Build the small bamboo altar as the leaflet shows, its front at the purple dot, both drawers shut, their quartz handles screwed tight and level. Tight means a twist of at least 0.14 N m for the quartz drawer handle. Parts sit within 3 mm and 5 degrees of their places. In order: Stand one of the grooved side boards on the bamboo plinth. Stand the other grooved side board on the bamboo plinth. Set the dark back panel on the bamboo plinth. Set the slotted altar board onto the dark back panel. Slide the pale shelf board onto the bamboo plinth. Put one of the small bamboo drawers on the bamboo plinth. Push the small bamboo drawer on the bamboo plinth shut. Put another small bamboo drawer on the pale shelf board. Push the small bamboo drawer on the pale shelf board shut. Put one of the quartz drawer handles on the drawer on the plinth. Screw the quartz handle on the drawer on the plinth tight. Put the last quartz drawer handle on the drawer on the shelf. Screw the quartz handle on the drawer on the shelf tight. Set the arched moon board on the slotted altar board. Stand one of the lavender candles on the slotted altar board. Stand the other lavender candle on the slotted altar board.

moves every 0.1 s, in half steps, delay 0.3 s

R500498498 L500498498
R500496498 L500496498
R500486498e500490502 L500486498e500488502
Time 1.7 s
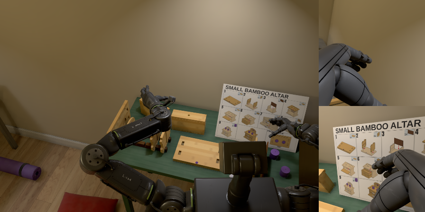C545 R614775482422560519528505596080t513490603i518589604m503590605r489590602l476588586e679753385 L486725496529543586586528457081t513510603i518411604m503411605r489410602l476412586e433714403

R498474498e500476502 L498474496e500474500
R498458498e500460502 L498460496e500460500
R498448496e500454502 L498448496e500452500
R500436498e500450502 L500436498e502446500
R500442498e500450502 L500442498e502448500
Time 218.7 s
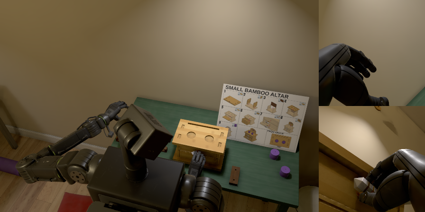C545 R528810473528512595519402506013t514527604i518553606m503552605r489547602l477547592e536800365 L443771512543571556457571444043t512489604i518433605m503433605r490433602l476431592e358757425

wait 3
R501500498500500500500
hold
hold
Rt501526489
Rt500525489i498483493
R501500498498500496500t500512496i499492497m500496498r500499500
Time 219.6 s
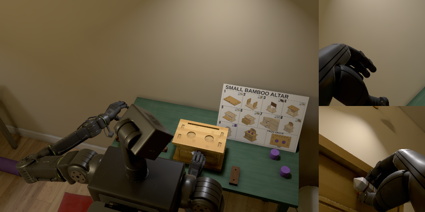C545 R529810473528511595520402506013t514527604i519552606m504552605r489547602l477547592e536800365 L443771512543571556457571444043t512489604i518433605m503433605r490433602l476431592e358757425

R501502498496500492500t501500500i500501500m500500501r500501500
R499504497495500487500t500499500m500501500l500501500
R501502496494500484500t500498500i500501500m500502500r500502500l500502500
R498502489496500485500t499498500i500501500r500502500l500503500
R494500481495500487500t500497500i500502500m500503500r500504500l500504500
R492500473494500481500t499494500i500504499m500506500r500509500l500509500
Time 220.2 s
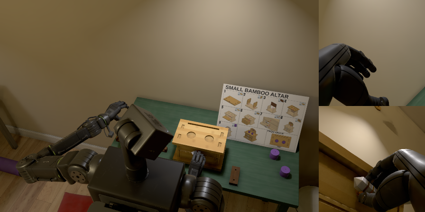C545 R529810473529512595515401508016t514525604i519555606m503554606r489548602l477548592e537799364 L443771512543571556457571444043t512489604i518433605m503433605r490433602l476431592e358757425

R490498469490500472500t499495500i499504499m500505500r500509500l500509500
R492498473483500447500t499497500i499502499m500502500r500507500l500508500
R495500482473500416500i499500500
R498500492465498391500
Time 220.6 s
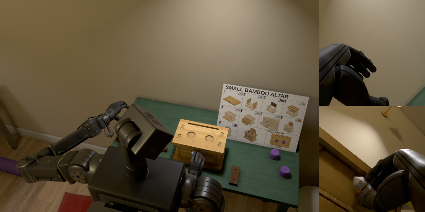C545 R527810469530513594504401512025t514521604i519559606m503559605r489555602l477555592e538799360 L443771512543571556457571444043t512489604i518433605m503433605r490433602l476431592e358757425

R501500496462498379500l500501500
R499500497461498376500i500499500e544478465
R499500497462498375500
R499500497461498376500
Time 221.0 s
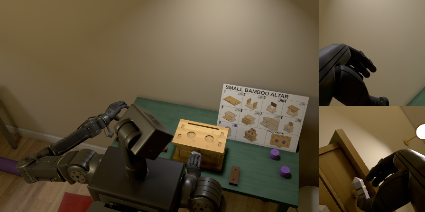C545 R526810467536511592455415528028t513519604i518560605m503559605r489560602l477561592e545796353 L443771512543571556457571444043t512489604i518433605m503433605r490433602l476431592e358757425

R501500498461498376500
R501500498461500376500
R502500497461500376500
R504500498460500378500
